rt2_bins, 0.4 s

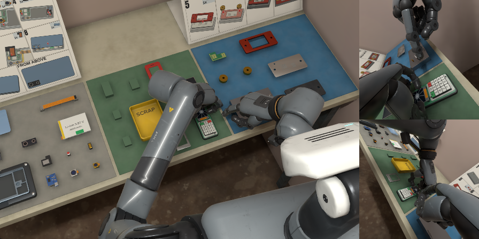R 420 -92 74, 1 1 -100, 82 57 1, 0, tips 35 77 94, 30 110 121, 6 40 65, -13 38 59. L 514 1 10, 1 0 -100, -27 96 0, 14, tips 17 -24 107, 26 -66 109, 6 -44 73, -13 -40 65. Base. Camera -57 234 1087, 46 -14 -88, -24 -97 2

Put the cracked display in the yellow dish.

0 128 128 128 128 128 128 255 128 128 128 128 128 128 128 128 128 128 128 128 128 128 131 128 128 128 255 127 126 128 127 130 127 128 128 126 128 128 126 128 128 128
